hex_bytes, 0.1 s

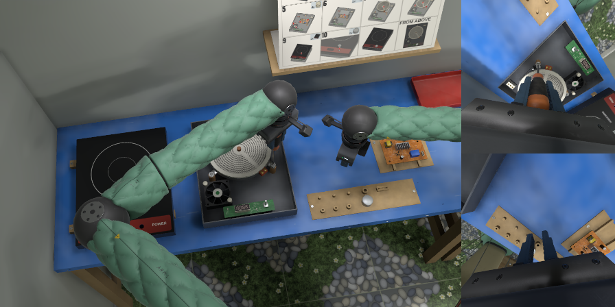R 276 1297 647, 0 100 0, 44 0 90, 17. L 69 1206 665, 0 100 0, -74 0 -67, 29. Base. Camera 1415, -4 89 46, 100 5 0

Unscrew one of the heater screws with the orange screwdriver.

800800800800800800D75804809801803809AABFFF800800800
